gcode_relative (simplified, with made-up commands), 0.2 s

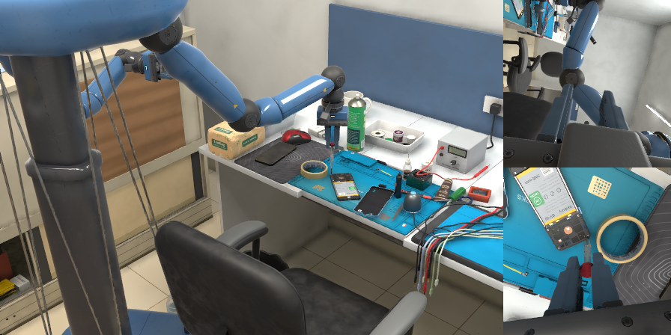R 435 -620 876, 0 -1 -100, 0 100 -1, 16. L 473 -112 1097, -35 -94 -1, -1 0 100, 35. Base. Camera -1325 -737 1774, 85 19 -49, 19 -98 -4

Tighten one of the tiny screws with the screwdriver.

T1 G91 G1 X-0.9 Y-0.8 Z6.6 A0.3 B-0.3 C-1.2 S0.5
